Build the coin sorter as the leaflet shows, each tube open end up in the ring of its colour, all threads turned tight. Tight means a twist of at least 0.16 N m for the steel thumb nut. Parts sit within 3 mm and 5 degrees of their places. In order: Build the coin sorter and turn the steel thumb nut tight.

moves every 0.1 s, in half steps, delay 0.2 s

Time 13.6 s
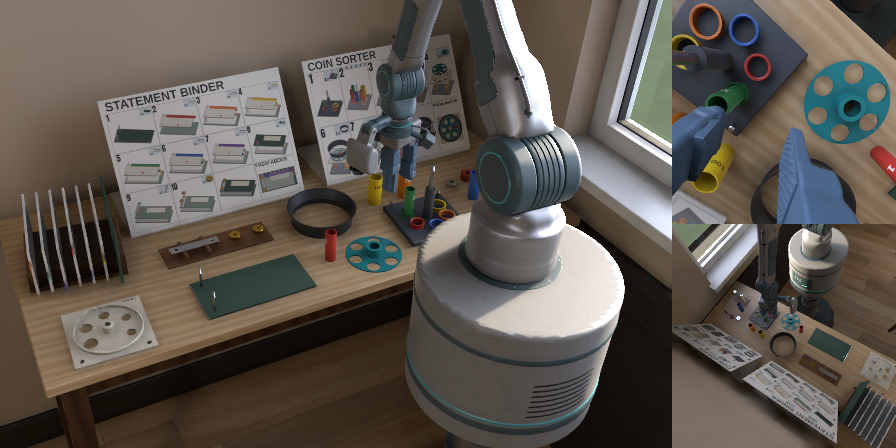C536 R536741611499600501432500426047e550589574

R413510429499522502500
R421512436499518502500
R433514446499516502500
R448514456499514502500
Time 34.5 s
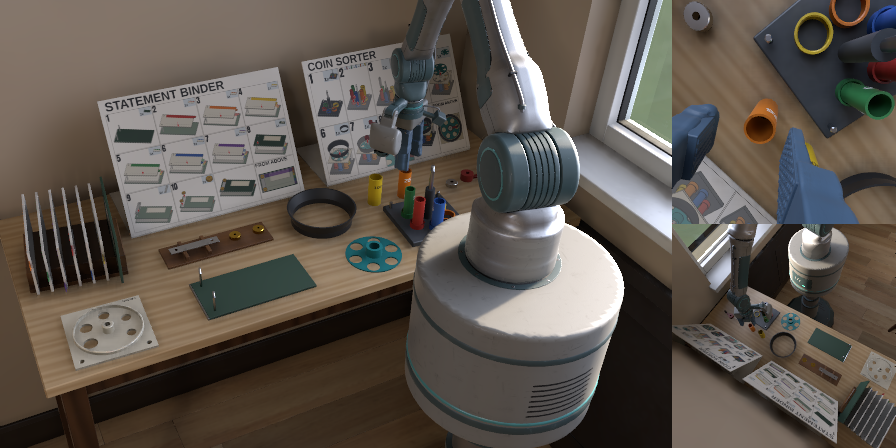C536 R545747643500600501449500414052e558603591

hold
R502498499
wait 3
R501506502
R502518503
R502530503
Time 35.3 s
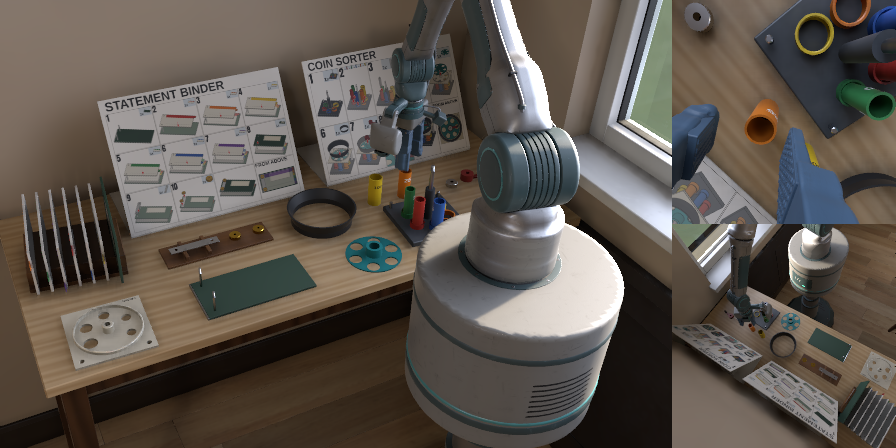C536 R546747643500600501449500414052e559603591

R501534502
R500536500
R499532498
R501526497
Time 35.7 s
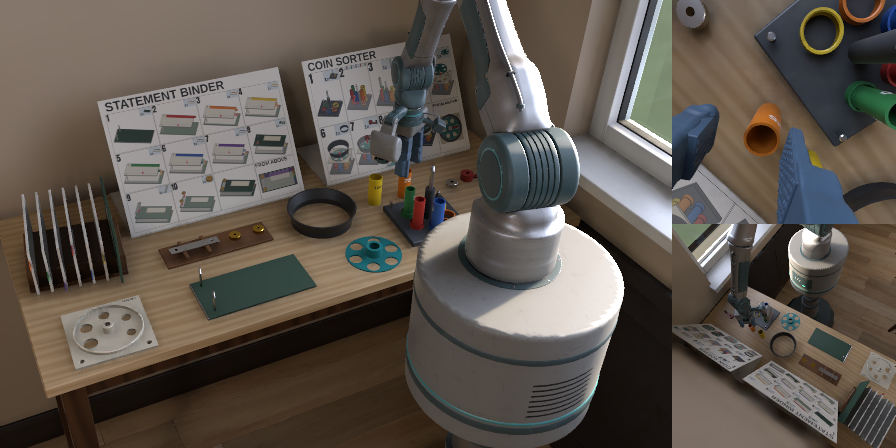C536 R546753644500600500449500414052e558607594

R503518501500498500483
R504508502
R502500503500500500500
hold
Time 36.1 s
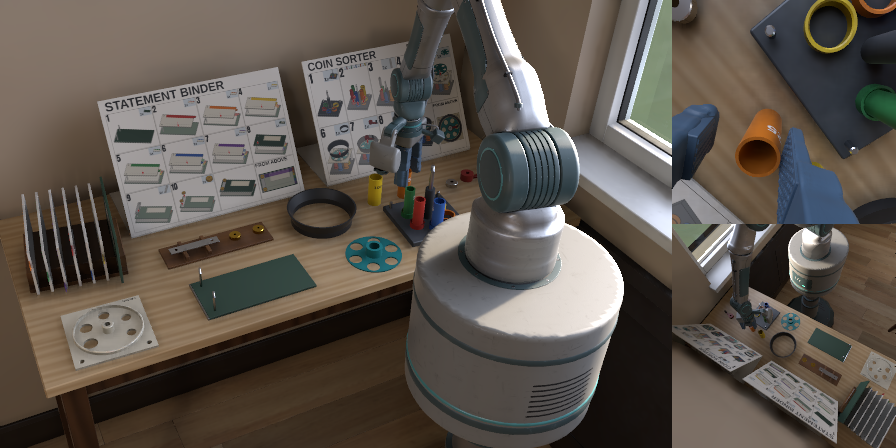C536 R546759644500600500450500414049e557612598

hold
R499498498500500500488
hold
hold
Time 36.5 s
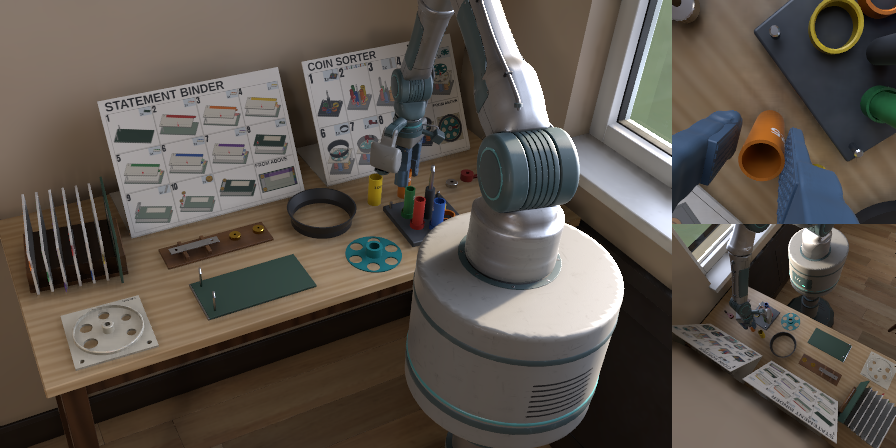C536 R546760645500600500450500414035e558613598

hold
R501498497500500500492
hold
hold
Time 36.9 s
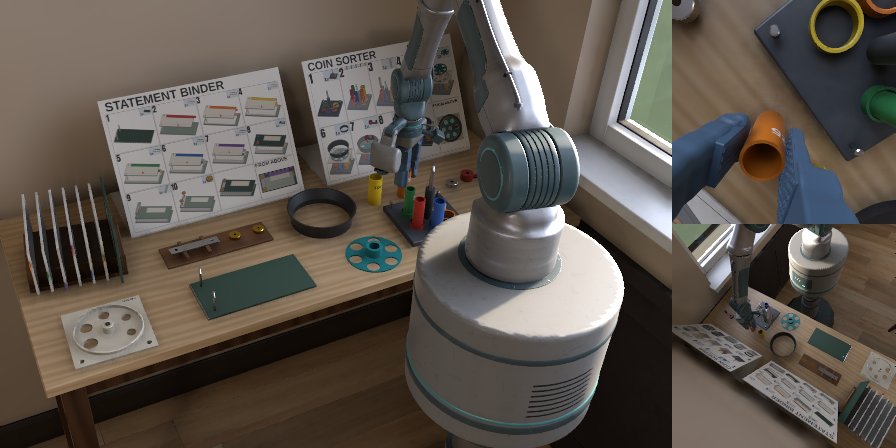C536 R546760645500600500450500414028e557613598

R501474497
R504446495502496499500
R513418486502488499500
R521402472500478500500
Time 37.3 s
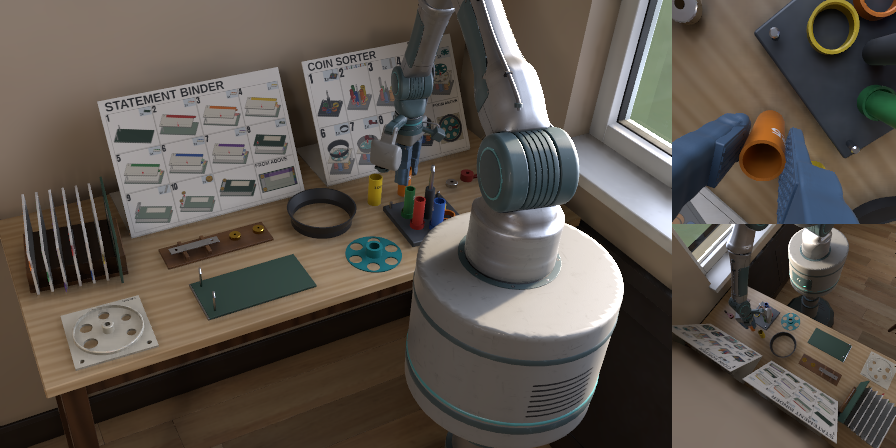C536 R546756645500600500450500413028e558611597

R533396460498466501500
R544398451497458499500
R550404445497450499500
R553414439498444499500
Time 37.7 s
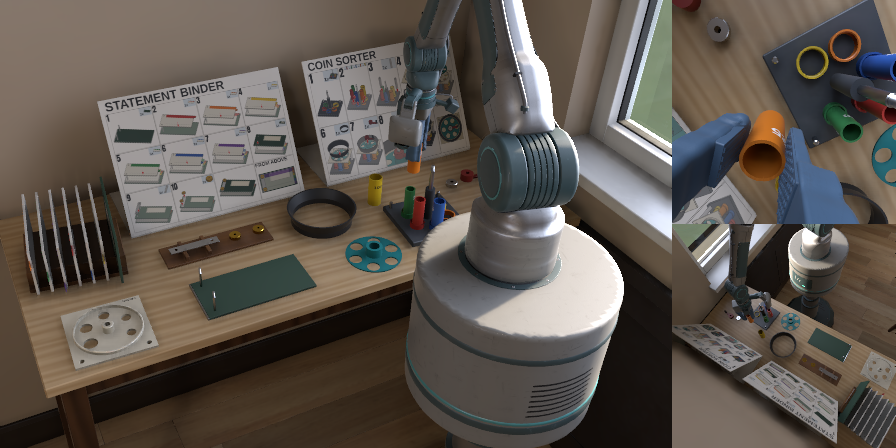C536 R551739639499600501465501407028e563596586

R561436430498440498500
R563466428498436498500
R553524439498444498500
R539578454498458498500
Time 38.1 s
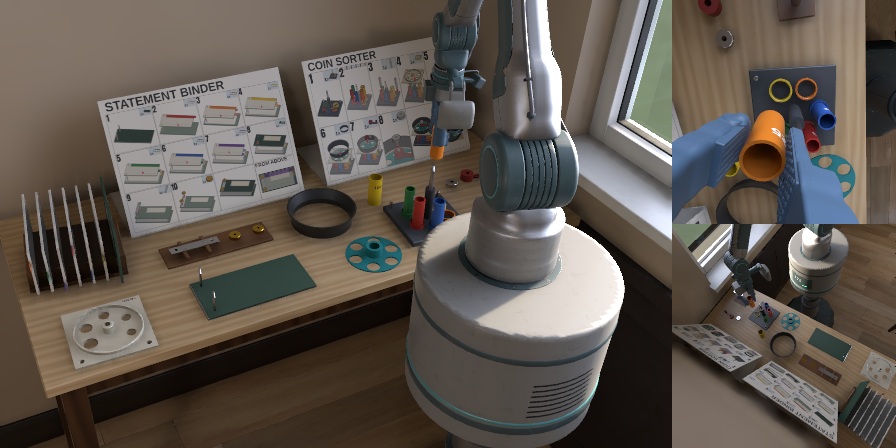C536 R564720625499600501511501401028e571581569

R524600473499476498500
R512592485501488498500
R506574490
R502558494502498501500
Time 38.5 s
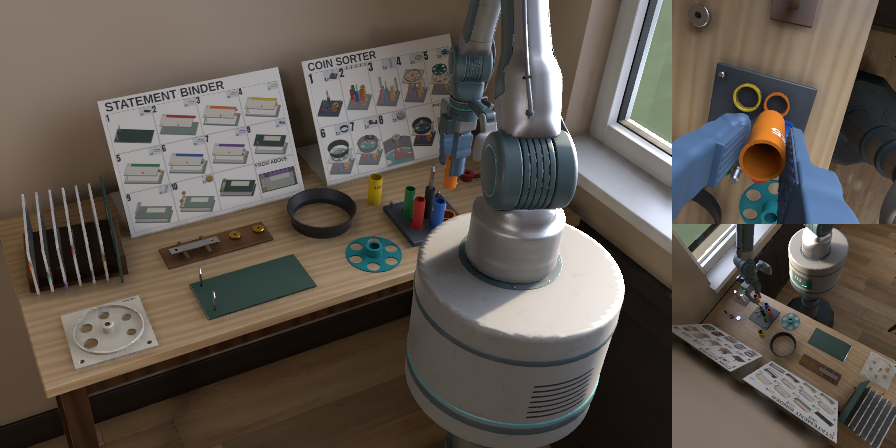C536 R571734617500600499536499407028e574584574

R500540496
R499526497
R499512497
hold
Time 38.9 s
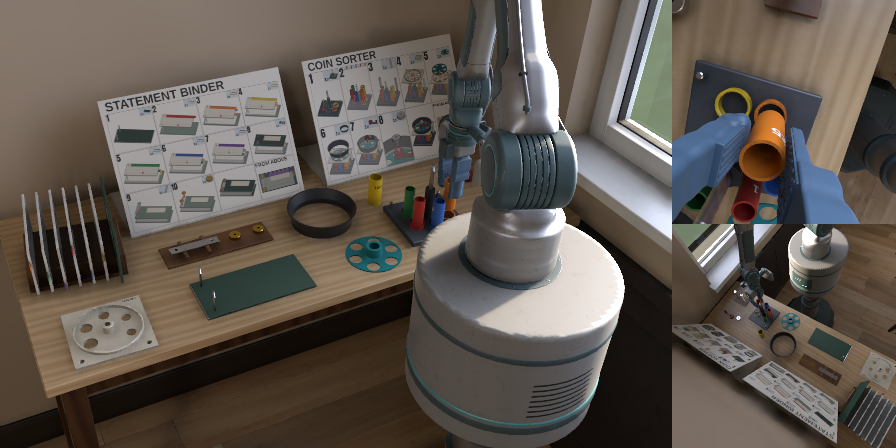C536 R572748616500600500538500408028e574593585

hold
hold
R498502499
R497506501
R500510500501498498500
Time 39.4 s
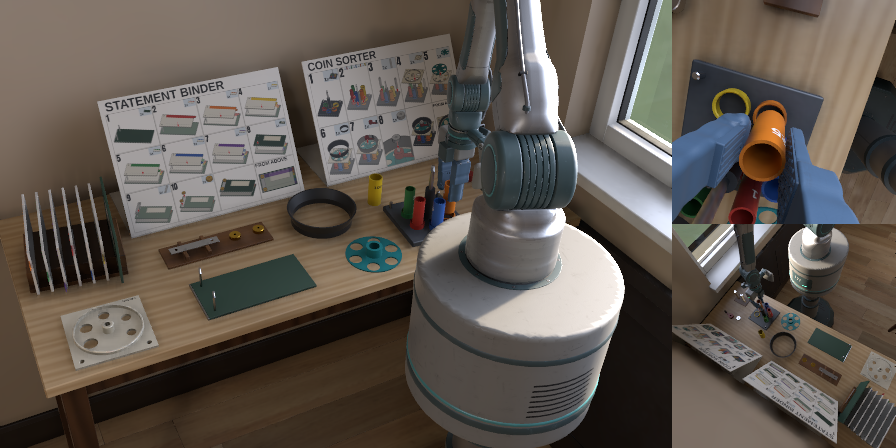C536 R572749616500600500538500408028e574595586

R501510498
R499508497500500500500
R499506497
R499504497
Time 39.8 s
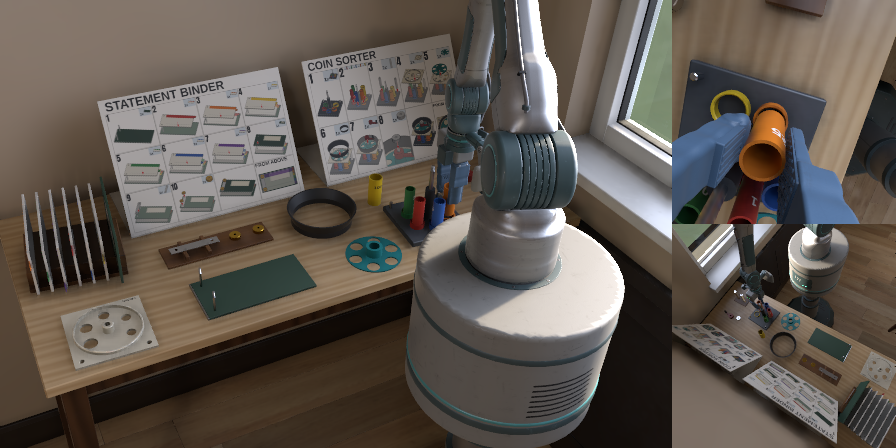C536 R572752616501600500539500408028e573596588

R501504498
R501506498
R499510497
R499510497
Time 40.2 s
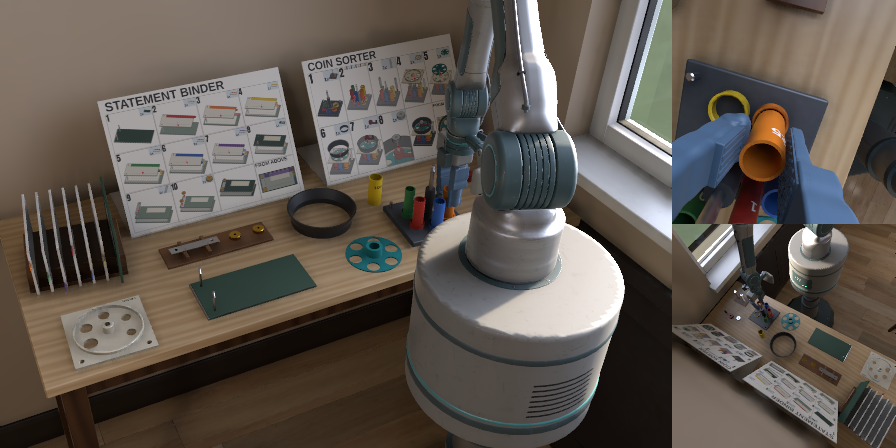C536 R572753616500600500539500408028e573598589

R498508499
R499506497
hold
R501504498
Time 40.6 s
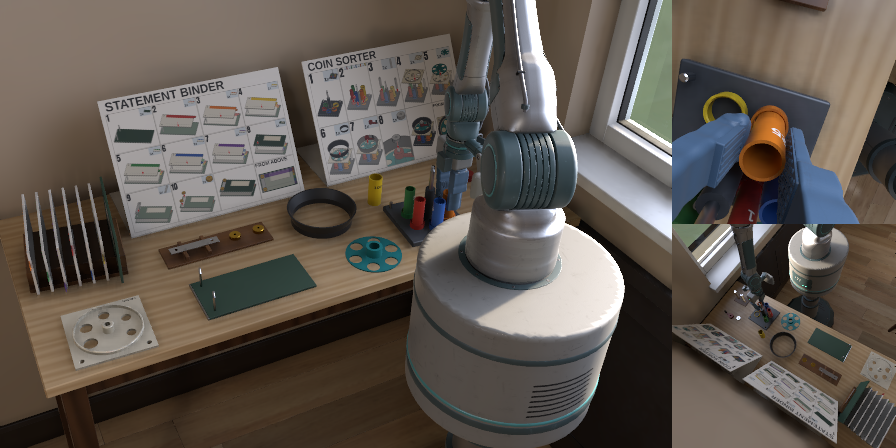C536 R572756616500600500539500408028e573600591

hold
hold
R499498497500500500500
hold
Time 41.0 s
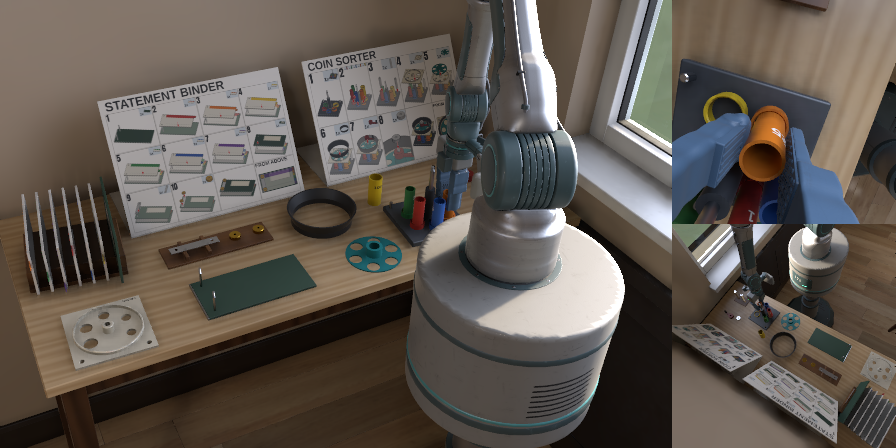C536 R572756616500600500539500408028e573600591

hold
hold
R501498498500500500512
hold
hold
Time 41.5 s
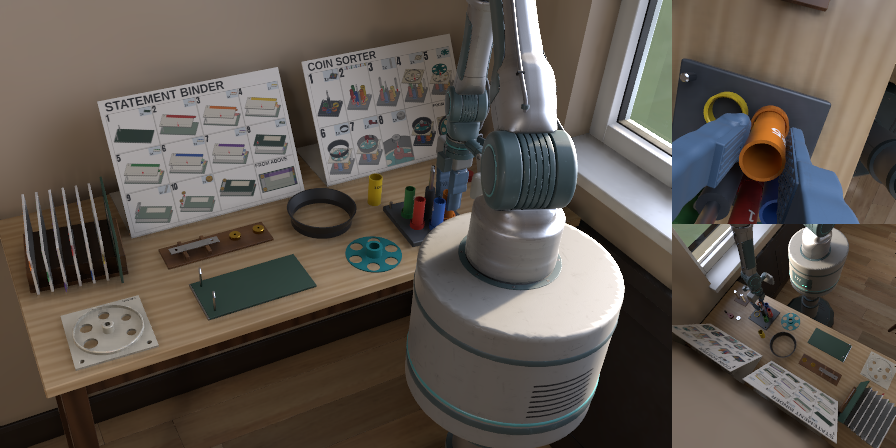C536 R572756616500600500539500408028e573600591

hold
hold
R500496496
R501490494
R501468494
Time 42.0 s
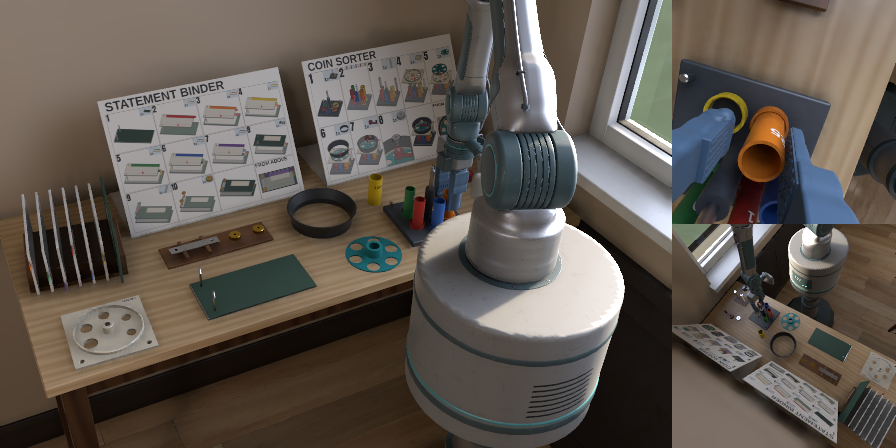C536 R572756616500600500539500408040e573600591

R499444497500502500513
R496416498
R490400502500510500500
R476398510500526500500
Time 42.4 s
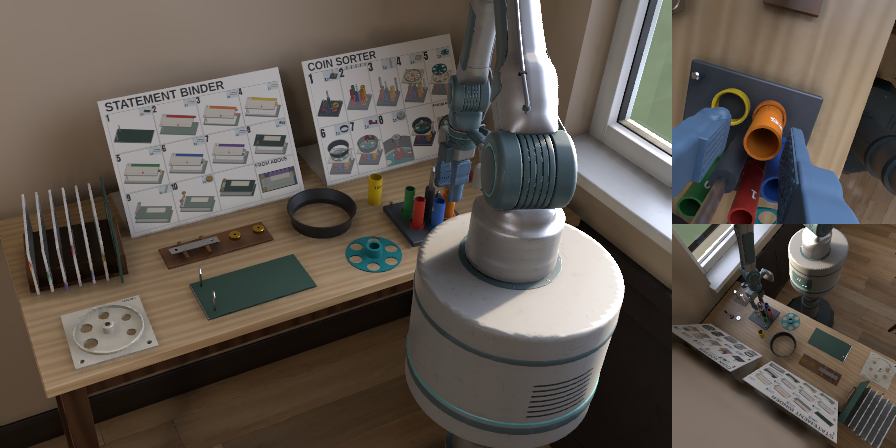C536 R572747616500600500538500408051e574595586

R461412517498544499500
R446440525498560499500
R436470529500570500500
R433492530500572500500
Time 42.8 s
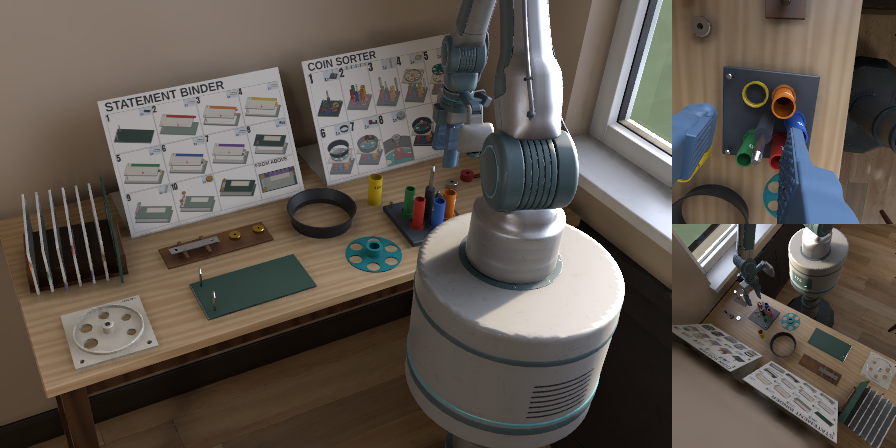C536 R567729618500600500521500402053e572582571

R433506529500572502500
R435514531500572502500
R436518530501572502500
R435520530501572502500
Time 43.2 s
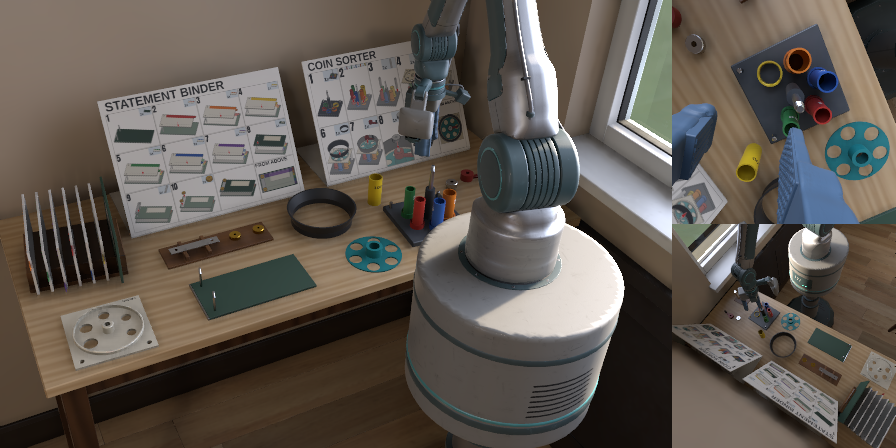C536 R554726625501600500468500405053e565583572

R435522529501570502500
R436526528503572500500
R440530528503570500500
R447536523502560501500
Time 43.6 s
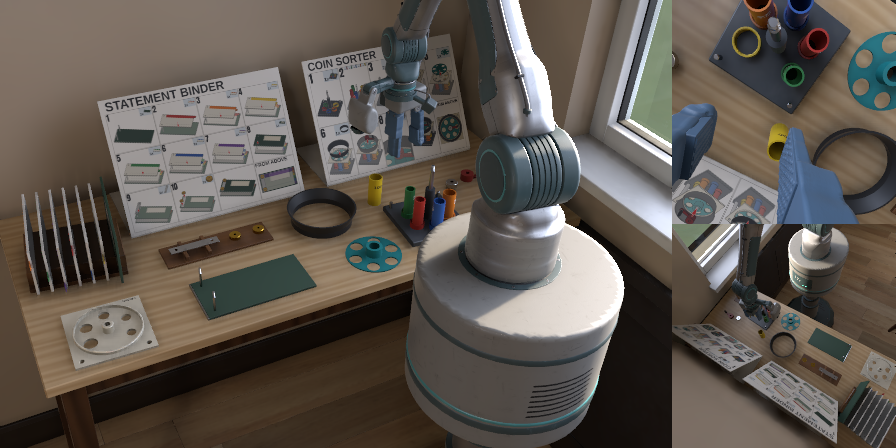C536 R539731632500600499424500435053e557590578

R458540520503548503500
R470540513503536503500
R482536508501524502500
R491530502
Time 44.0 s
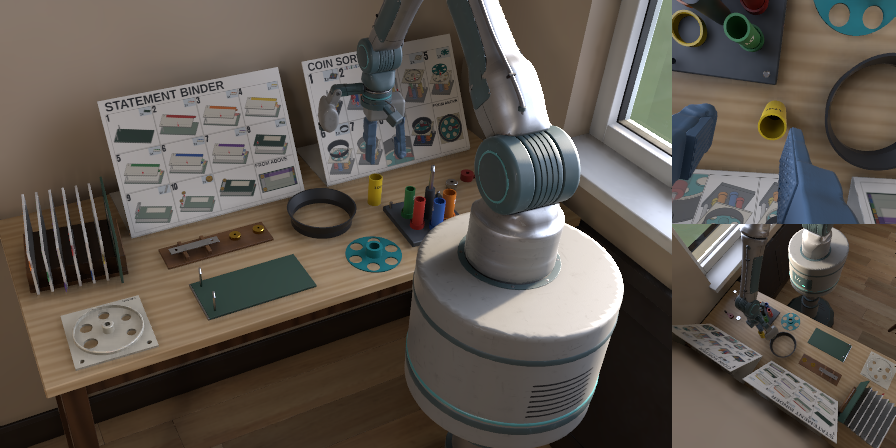C536 R527740638500600500402500479053e549598584

R496520499502504500500
R500508498
R500500498
hold
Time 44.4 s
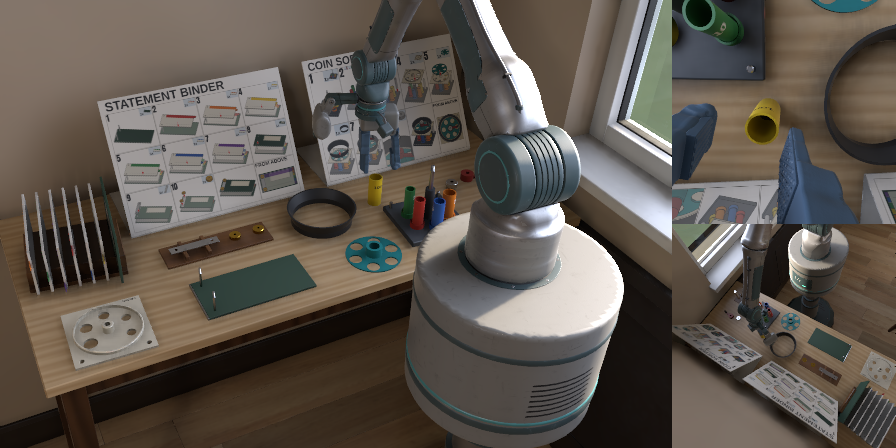C536 R525746639500600501401500488053e546604588

hold
R502508500
R504518501
R504530501498498500500
R502536500
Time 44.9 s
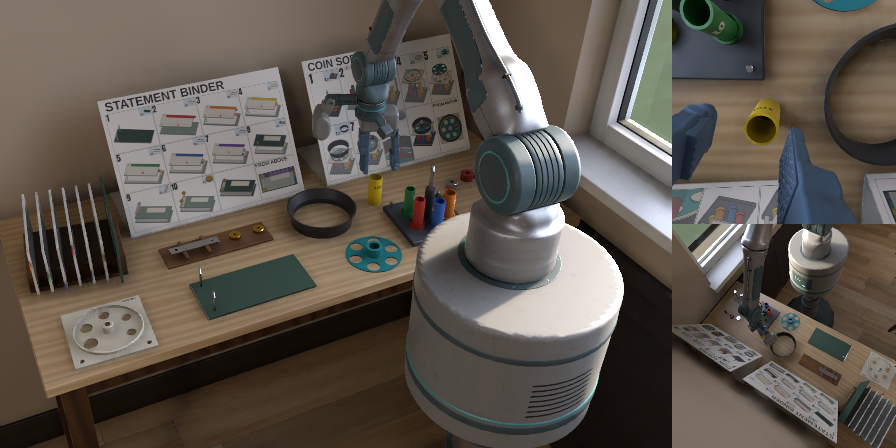C536 R525747639500600501401500488053e546604588

R500536498
R501534496
R502526498
R504518499502500500483
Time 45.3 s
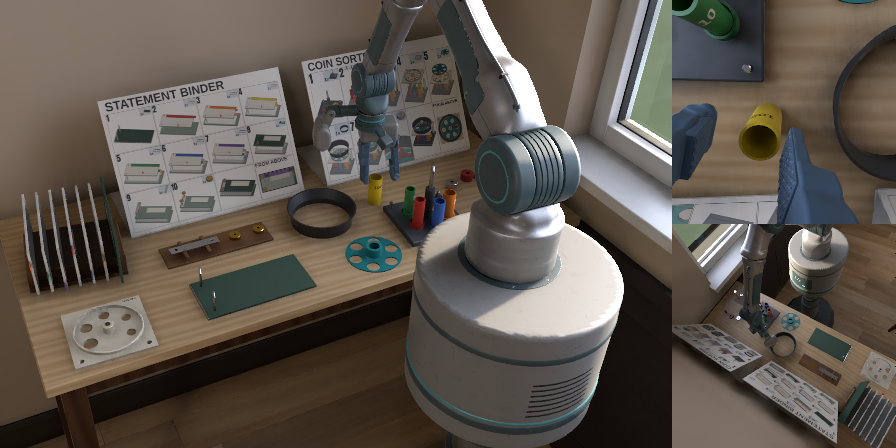C536 R525755639500600500401500487053e545610592

R506506499
R506500499
hold
hold
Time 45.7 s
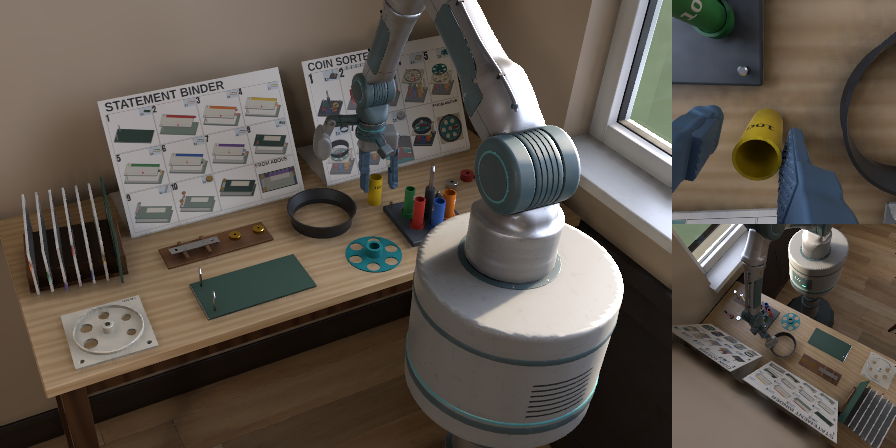C536 R526760639500600500401500487049e544613594

R500498498500500500488
hold
hold
hold
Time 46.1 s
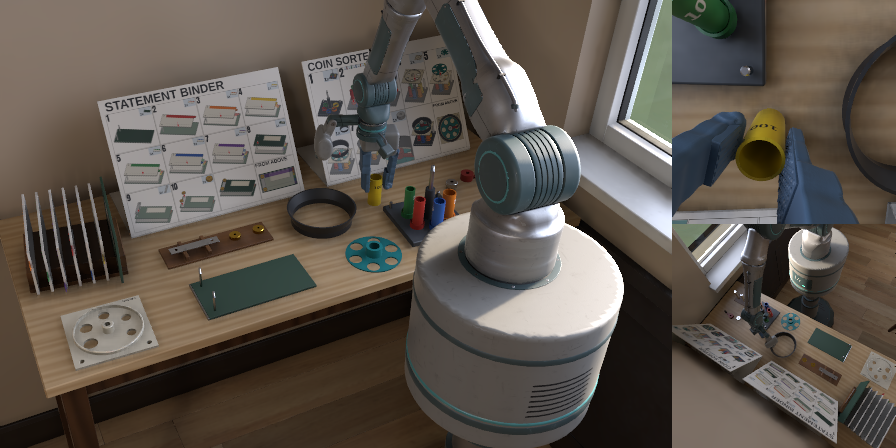C536 R526760639500600500401500487030e545613594

R500498498500500500493
R500498498500500500504
hold
hold
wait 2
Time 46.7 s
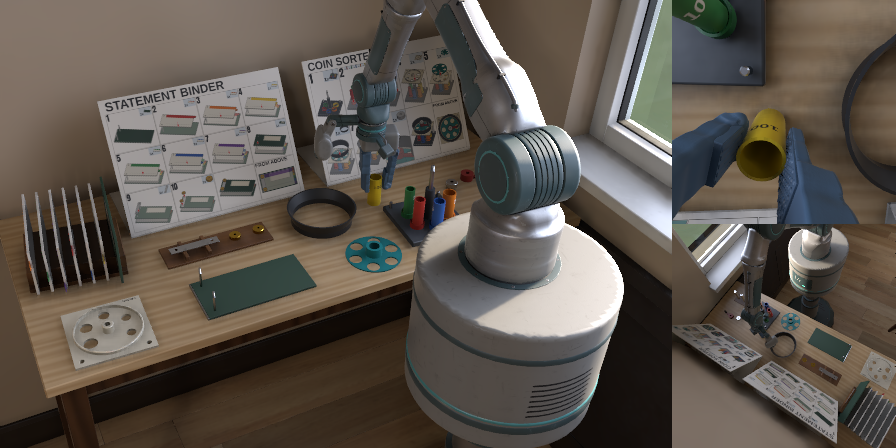C536 R526760639500600500401500487030e545613594

hold
R502474498
R508448497500502500500
R532426490500504500500
R559420483500506500500
R590440475500508500500
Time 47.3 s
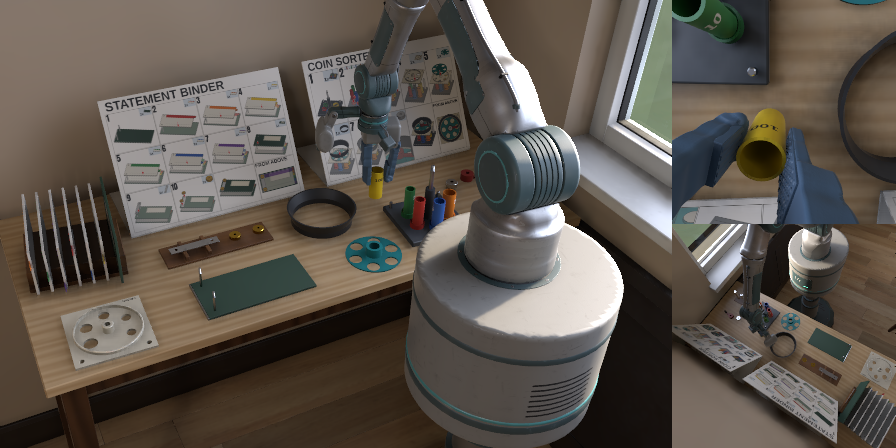C536 R527753639500600501401500488030e546609592

R610468470498510500500
R609492470498512500500
R594506473498510498500
R571520477500506498500
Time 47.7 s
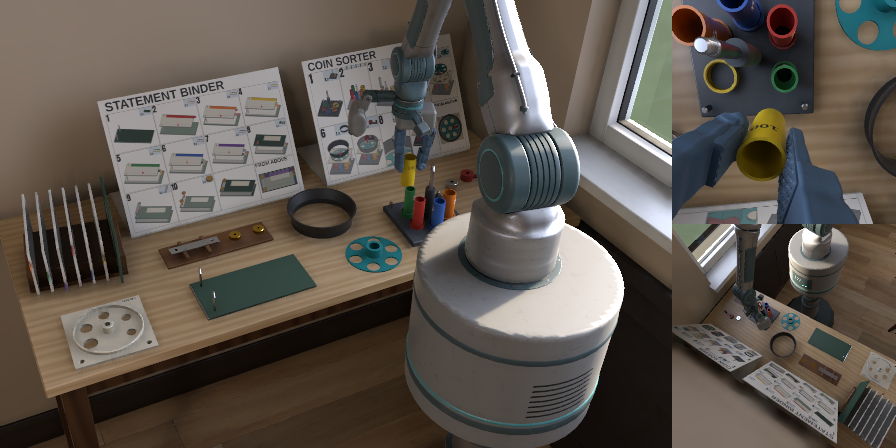C536 R544742634499600501400499493030e558597586

R553526484500504498500
R530526489500504498500
R512522494
R504512496
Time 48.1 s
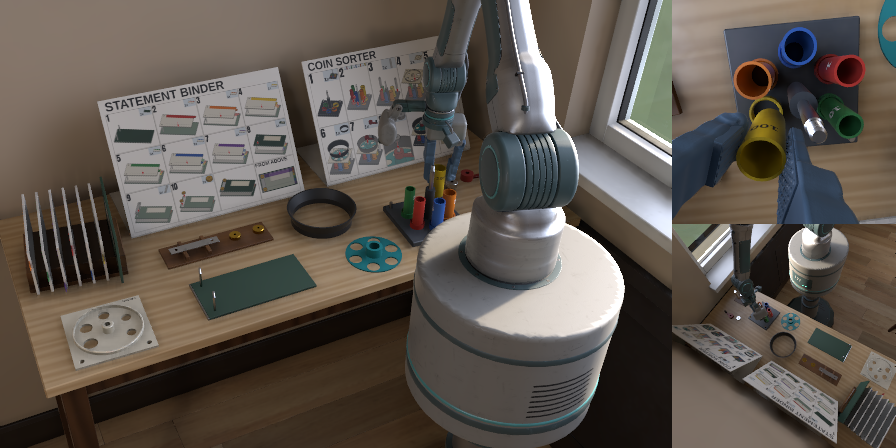C536 R562747630500600500400500499030e567596587

hold
hold
hold
hold
R498502500
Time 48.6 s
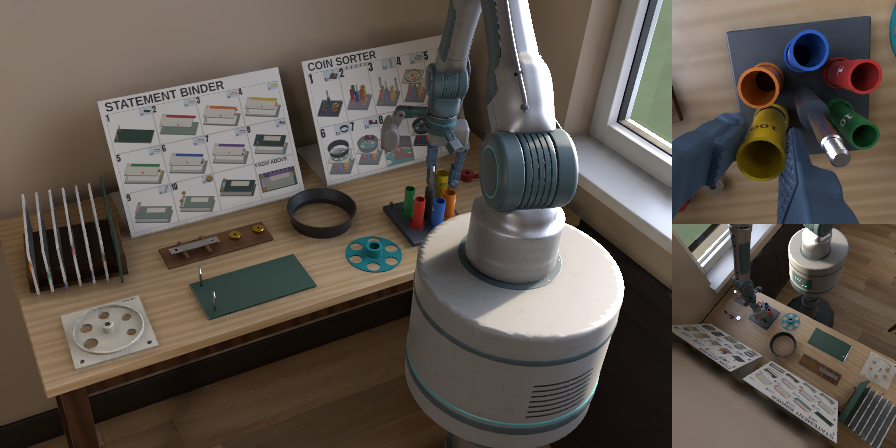C536 R563749629500600500400500500030e568598589

R498508502
R498510500
R500508500
R500506498
R500506498
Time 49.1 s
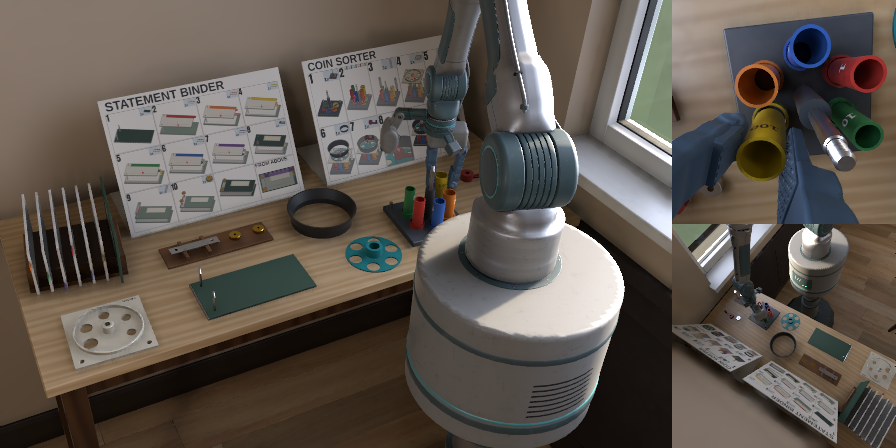C536 R562751630500600500400500500030e567600590

R500506498
R500506498
R500506498
R500508498
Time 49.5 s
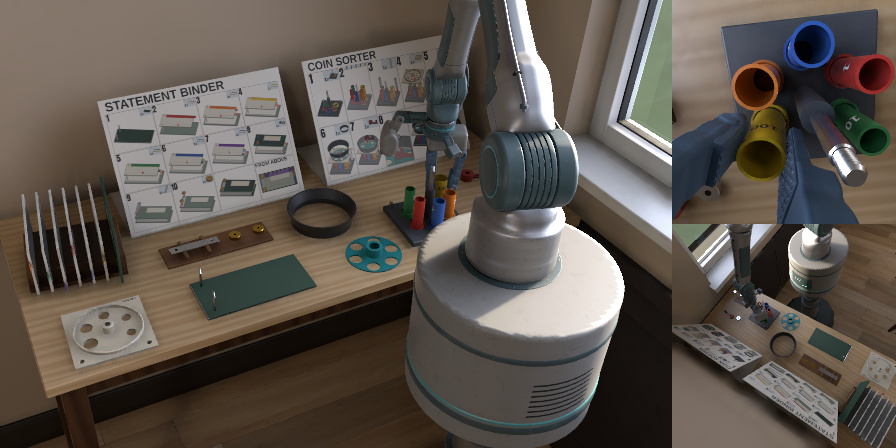C536 R562753630500600500400500500030e567601592

R500508498
R500506498
R500504496
R500504496
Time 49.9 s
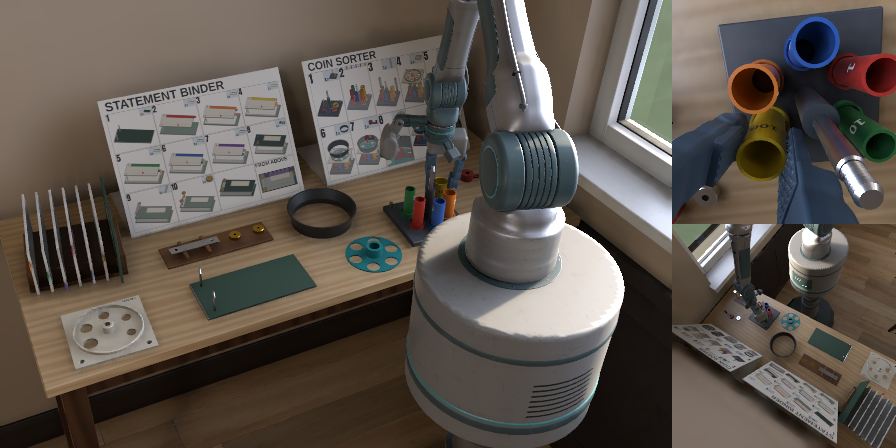C536 R562755630500600500400500500030e567603593

hold
hold
R500498498
hold
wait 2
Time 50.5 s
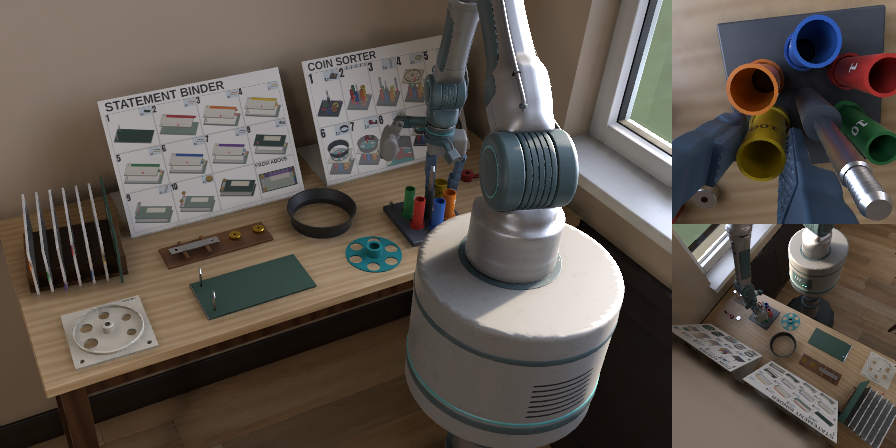C536 R562756630500600500400500500030e567603593

R500498498500500500513
hold
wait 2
R498498498
R496496498
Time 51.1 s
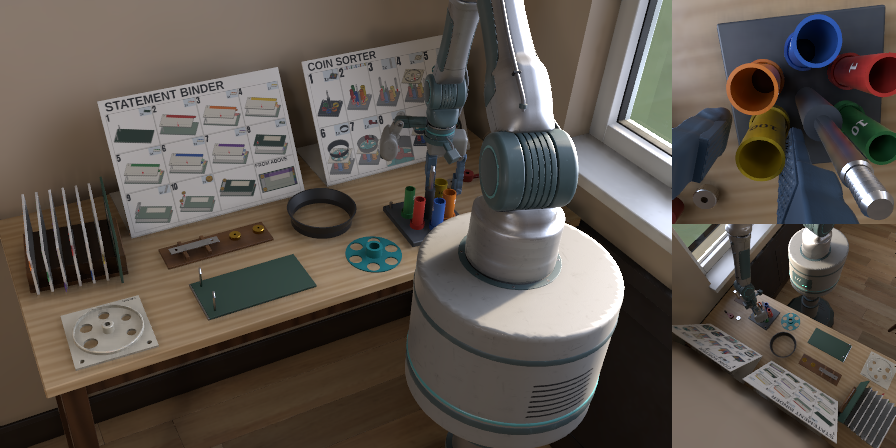C536 R562756630500600500400500500043e567603593

R494486496
R496464496
R508444498502502500495
R530428504502510500500
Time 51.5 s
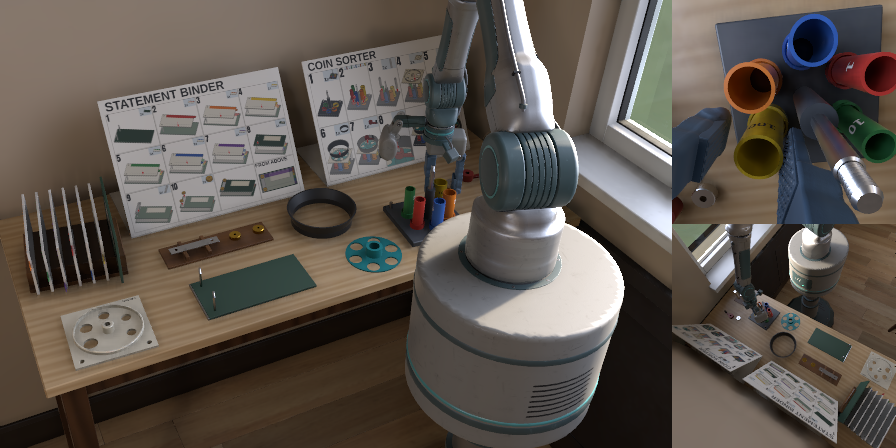C536 R562755630500600500400500500043e567603593

R558432510500518500500
R590458516498528500500
R607484519498534500500
R605500517500532500500
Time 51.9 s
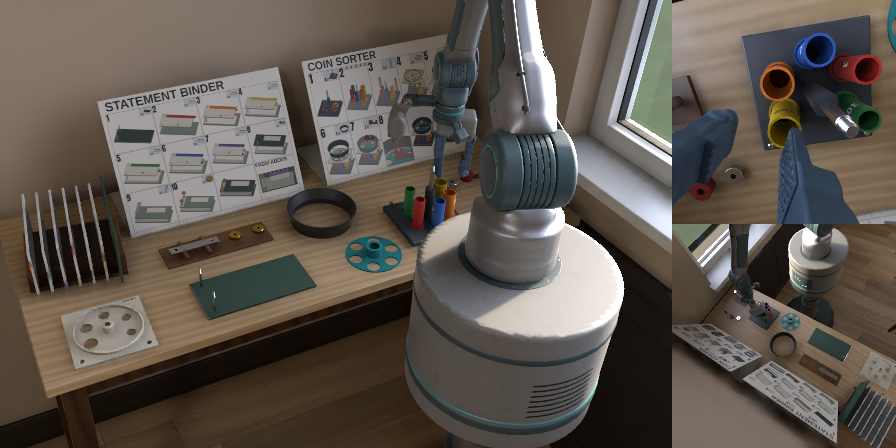C536 R568741631500600501400500507038e572593585

R590502513500526498500
R570502509500522498500
R553502509501518498500
R537500504501512497500
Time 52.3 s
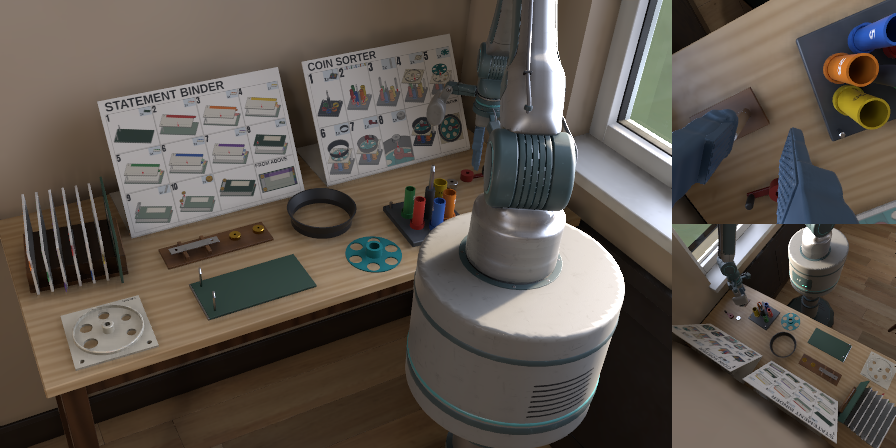C536 R590740634499600500404499529038e585594585

R524498501
R511498500500502500500
hold
hold
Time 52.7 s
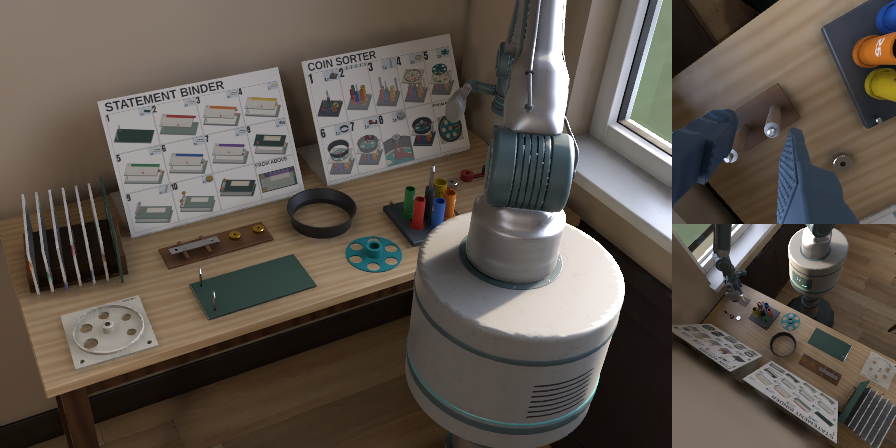C536 R599741636500600500408500538038e590595586

hold
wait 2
R497498497
hold
hold
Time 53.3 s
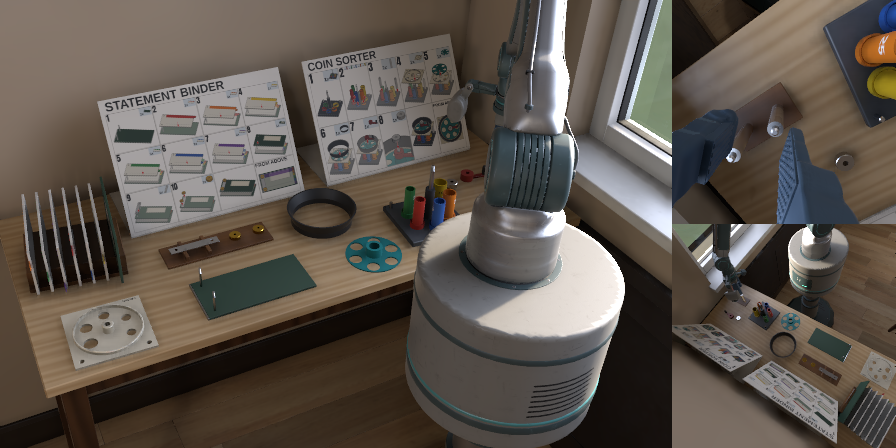C536 R599741636500600500408500539038e591595586

hold
R497508499
R498522501501500497500
R498534501
R497540499
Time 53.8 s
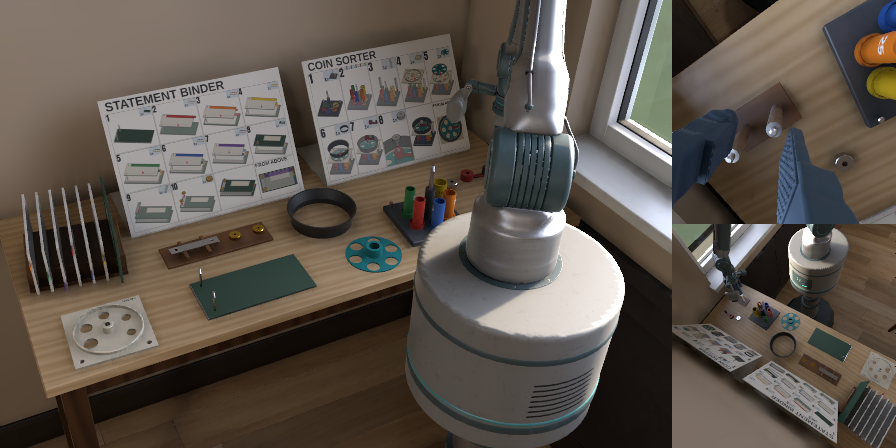C536 R599742636500600500408500539038e591596587

R499542498
R499540498
R501532497
R502522495500500500483
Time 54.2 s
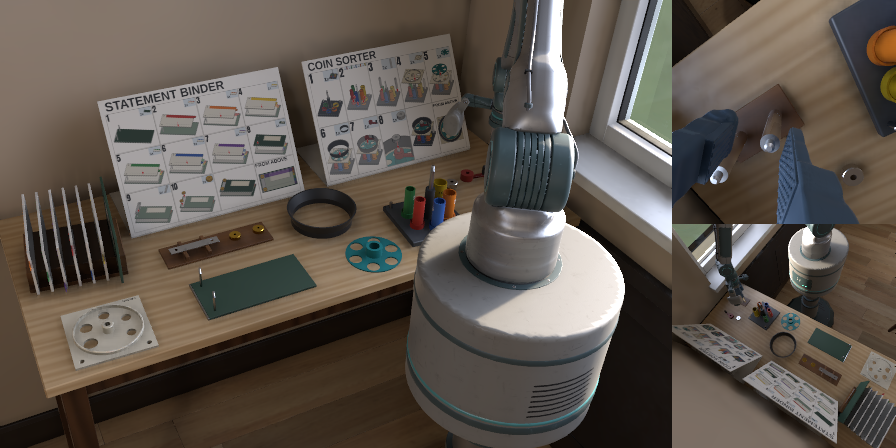C536 R599751637501600500408501539038e591602592

R503508497
R503500497
hold
hold
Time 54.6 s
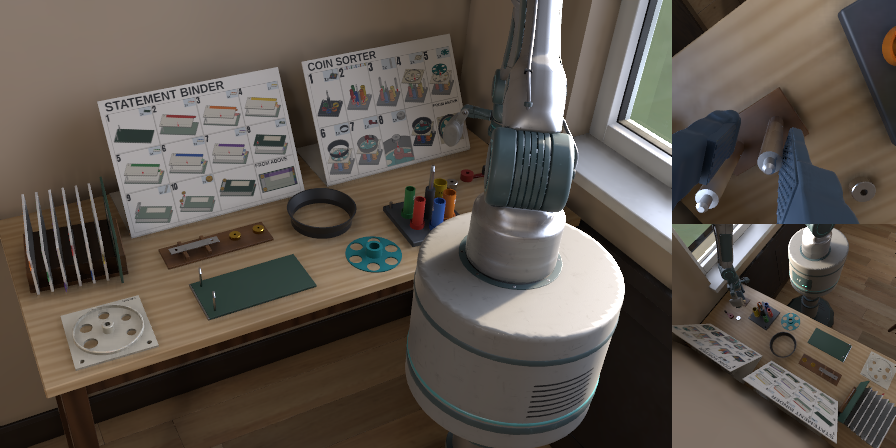C536 R599756636501600500408501539028e592606595

R500498496500500500488
hold
hold
R499498498
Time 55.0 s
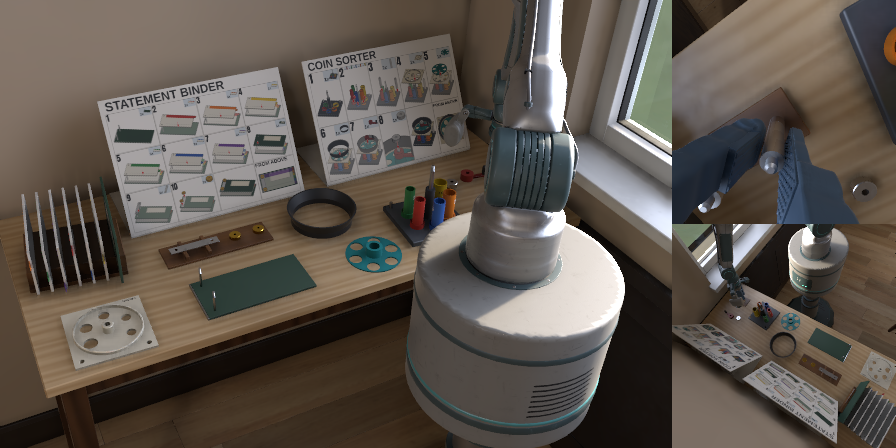C536 R600756636501600500408501539015e592606595

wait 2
R499476498
R495454498
R472440501502492499500
R446438505500482500500
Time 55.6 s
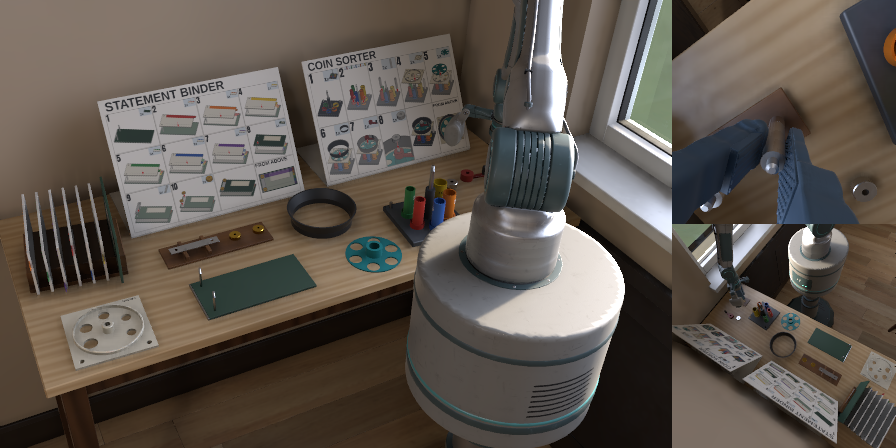C536 R600755636501600500408501539015e592605594

R417456509500474500500
R402480510500466500500
R403498509500466500500
R414504508498470502500
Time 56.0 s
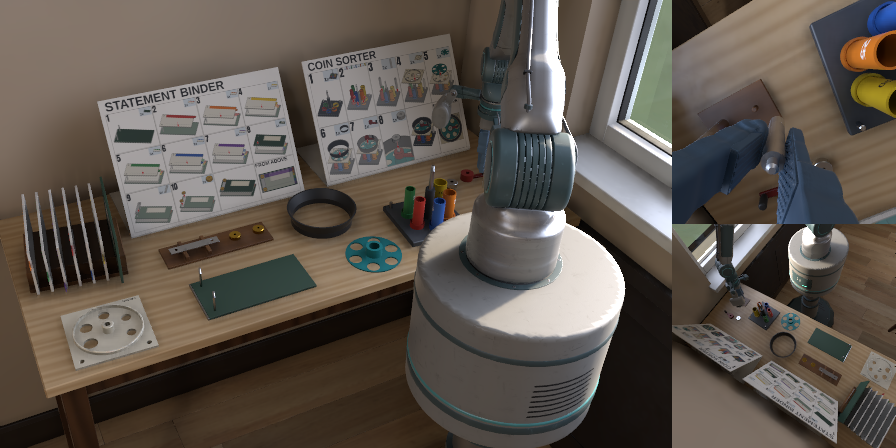C536 R589743638501600501404501528015e584597588

R432508506500476502500
R448510505500482502500
R466512502500490502500
R482512500500494502500
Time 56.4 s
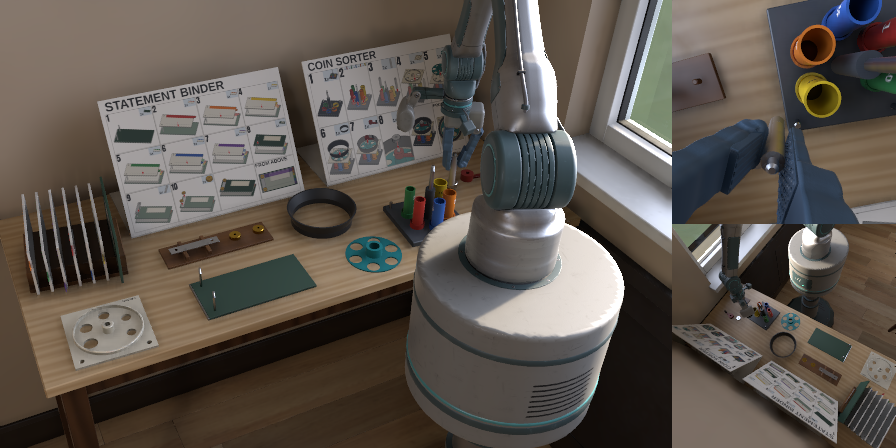C536 R571744640501600501400501505015e573598590

R494506498
R498500498
hold
hold
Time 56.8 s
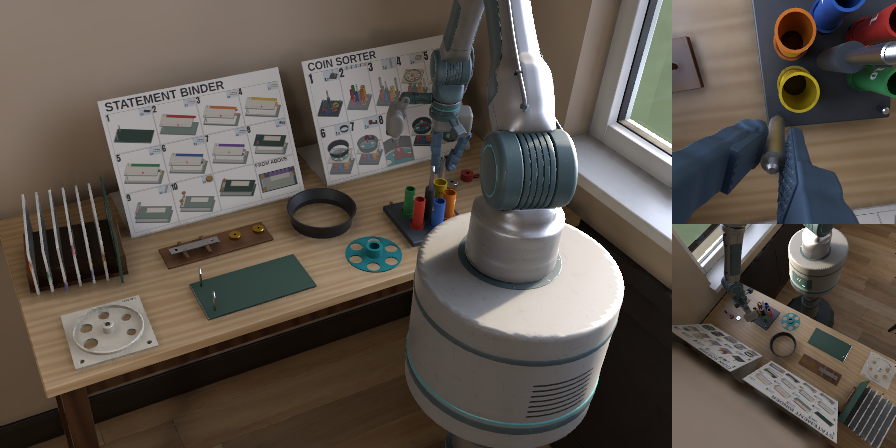C536 R566747640500600500400500499015e570601591

R500500500
R500504502
R500508502
R500508500
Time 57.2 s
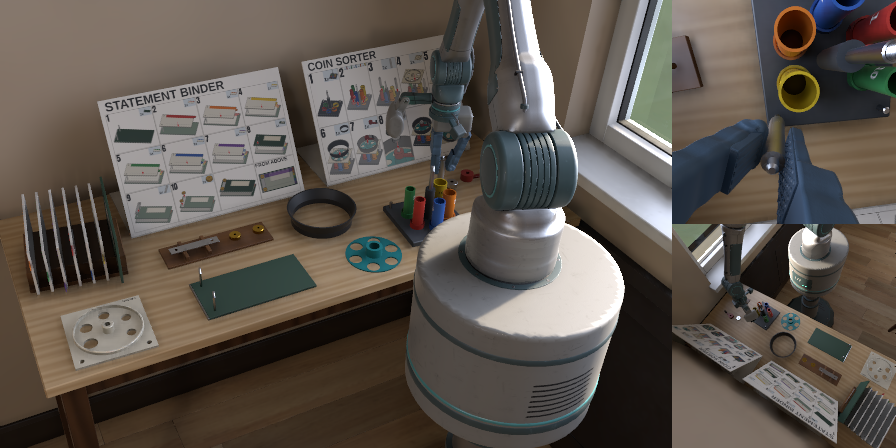C536 R566747641500600500400500499015e570601592

R498508498
R498506498
R500506498
R500506496
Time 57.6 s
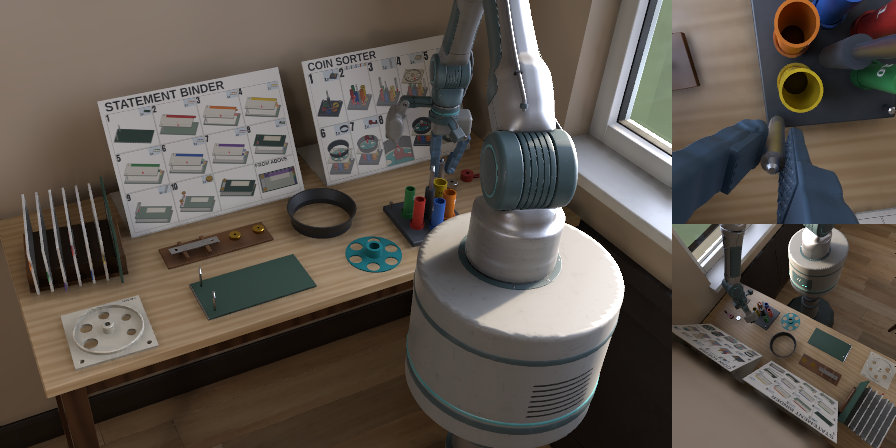C536 R566750641500600500400500499015e570602593

R500506496
R500506498
R500508498
R498508498
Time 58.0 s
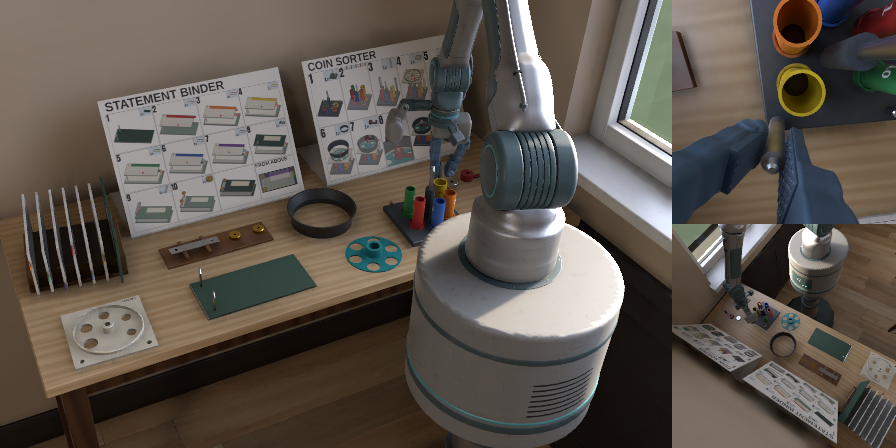C536 R566751641500600500400500499015e570604594

R498508498
R500506498
R500504498
R500502498
